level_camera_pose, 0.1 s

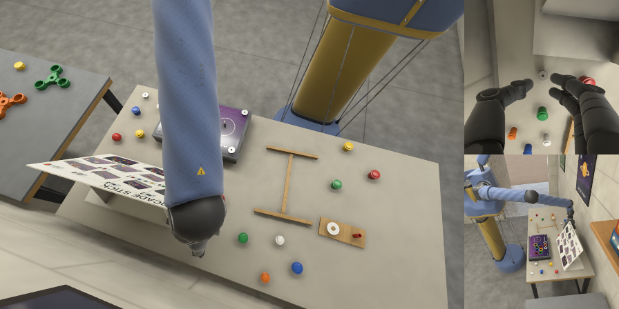R -86 697 41, 0 100 1, 25 -1 97, 30, tips 0 -27 176, 15 25 178, -15 26 178. Base. Camera 765, -1 92 40, 100 1 0
R478674260500600501525499597030t500500500i500500500m500500500 B500500500

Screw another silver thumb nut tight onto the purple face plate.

R479675260500600500525500597030t500499500m500501500
